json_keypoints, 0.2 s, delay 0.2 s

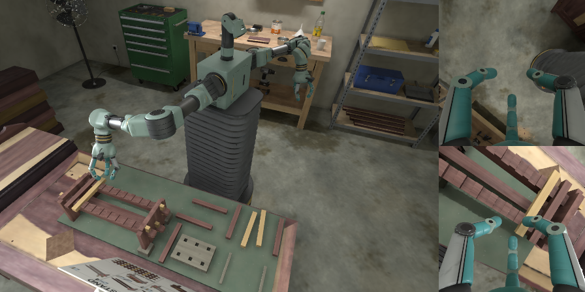R -140 -713 185, 16 -38 -91, -96 -26 -6, 41, tips 0 -29 147, 25 15 147, -22 15 146. L 385 238 274, 26 -5 -97, -14 -99 2, 59, tips 0 37 146, 33 -19 147, -33 -19 147. Base. Camera 599 -1051 969, -37 64 -67, 85 52 3
{"right": {"points": [-160.1, -667.2, 294.2, -111.2, -705.2, 187.0, -169.7, -721.0, 183.1], "thumb": [0.0, -29.2, 146.8], "index": [25.2, 14.7, 146.8], "middle": [-22.1, 14.9, 146.4]}, "left": {"points": [354.5, 244.2, 389.6, 379.6, 198.8, 274.4, 390.8, 277.3, 273.2], "thumb": [0.0, 37.3, 146.2], "index": [32.8, -18.8, 146.7], "middle": [-32.8, -18.8, 146.7]}, "base": [0.0, 0.0, 0.000]}

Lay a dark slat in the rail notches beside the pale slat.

{"right": {"points": [-48.2, -657.6, 327.4, -2.2, -668.0, 212.8, -50.5, -707.7, 214.0], "thumb": [0.0, -29.5, 146.8], "index": [24.9, 14.5, 146.4], "middle": [-25.3, 14.6, 146.4]}, "left": {"points": [355.1, 244.6, 389.2, 380.3, 198.9, 274.0, 391.5, 277.8, 272.7], "thumb": [0.0, 37.5, 146.3], "index": [32.9, -18.8, 146.8], "middle": [-32.9, -18.8, 146.8]}, "base": [-0.1, 0.1, 0.000]}
